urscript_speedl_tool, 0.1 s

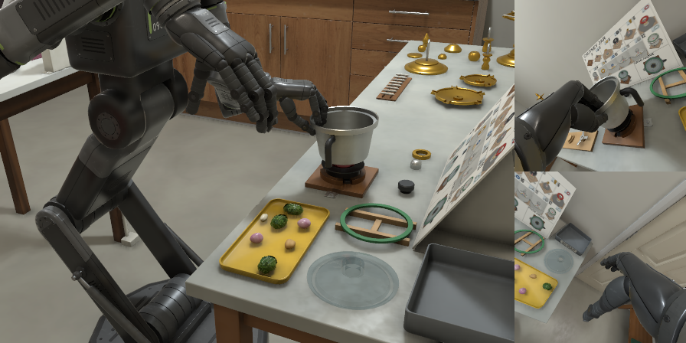R -44 264 694, 0 100 0, 90 0 -44, 96, tips 15 -12 123, 21 106 124, 4 106 125, -13 107 122, -28 104 102. L 112 454 1086, 48 88 -3, -88 48 2, 0, tips 16 -38 124, 21 -52 126, 4 -52 124, -12 -58 121, -27 -62 108. Base. Camera 584, -1 46 89, 100 3 0

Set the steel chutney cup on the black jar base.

speedl(in_tool([0.000, 0.000, 0.000, 0.00, 0.00, 0.00]), a=5) # right
rq_move(0) # right
set_thumb([0.000, 0.000, 0.000]) # right
set_index([0.000, 0.000, 0.000]) # right
set_middle([0.000, 0.000, 0.000]) # right
set_ring([0.000, 0.000, 0.000]) # right
set_little([0.000, 0.000, 0.000]) # right
speedl(in_tool([0.000, 0.000, 0.000, 0.00, 0.00, 0.00]), a=5) # left
rq_move(255) # left
set_thumb([0.000, 0.000, 0.000]) # left
set_index([0.000, 0.000, 0.000]) # left
set_middle([0.000, 0.000, 0.000]) # left
set_ring([0.000, 0.000, 0.000]) # left
set_little([0.000, 0.000, 0.000]) # left
set_base([0.000, 0.000, 0.00])
